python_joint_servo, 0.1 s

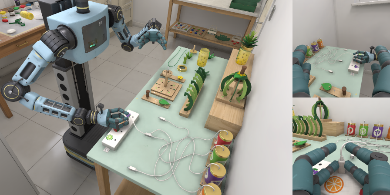R joints -36 44 -4 116 -154 -21 -85, 443 -244 66, 91 41 4, 41 -91 3, 14, tips 19 -15 131, 19 15 131, -19 11 131, -19 -10 130. L joints 2 27 8 138 -87 65 -126, 405 95 300, 38 -92 -7, -92 -38 -6, 112, tips 19 66 131, 19 -66 131, -19 -66 131, -19 66 131. Torso joints 681. Base. Camera 783 -818 794, -29 69 -66, 89 44 7
right.servo_j([-0.628, 0.774, -0.078, 2.025, -2.681, -0.363, -1.486])
right.gripper.move(0.014)
right.move_thumb(0.019, -0.015, 0.131)
right.move_index(0.019, 0.015, 0.131)
right.move_middle(-0.019, 0.011, 0.131)
right.move_ring(-0.019, -0.010, 0.130)
left.servo_j([0.038, 0.478, 0.139, 2.406, -1.520, 1.127, -2.208])
left.gripper.move(0.112)
left.move_thumb(0.019, 0.066, 0.131)
left.move_index(0.019, -0.066, 0.131)
left.move_middle(-0.019, -0.066, 0.131)
left.move_ring(-0.019, 0.066, 0.131)
torso.move(0.681)
base.move(0.000, 0.000, 0.000)

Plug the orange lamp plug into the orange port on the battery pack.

right.servo_j([-0.603, 0.785, -0.117, 1.992, -2.645, -0.374, -1.516])
right.move_middle(-0.019, -0.037, 0.080)
right.move_ring(-0.019, 0.038, 0.079)
left.servo_j([0.046, 0.479, 0.133, 2.399, -1.522, 1.127, -2.205])
torso.move(0.680)
